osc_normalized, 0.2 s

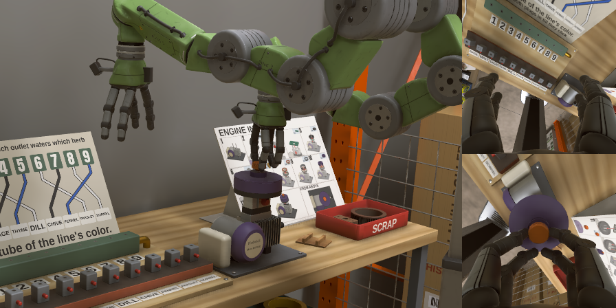R 429 -242 232, 0 1 -100, 66 -75 -1, 28, tips 18 -22 147, 18 22 147, -18 11 143, -18 -9 143. L 629 51 331, 0 0 -100, 14 -99 0, 126, tips 18 74 147, 18 -74 147, -18 -74 147, -18 74 147. Base. Camera -259 1416 635, 42 -88 -21, -90 -44 5

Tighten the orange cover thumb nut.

[0.000, 0.000, 0.000, 0.000, 0.000, 0.000, 0.80, 0.000, 0.019, -0.008, 0.000, -0.023, -0.008, 0.000, -0.025, -0.008, 0.000, 0.018, -0.009, 0.001, 0.002, 0.000, 0.000, 0.000, 0.000, -1.00, 0.000, 0.000, 0.000, 0.000, 0.000, 0.000, 0.000, 0.000, 0.000, 0.000, 0.000, 0.000, 0.000, 0.000, 0.000]
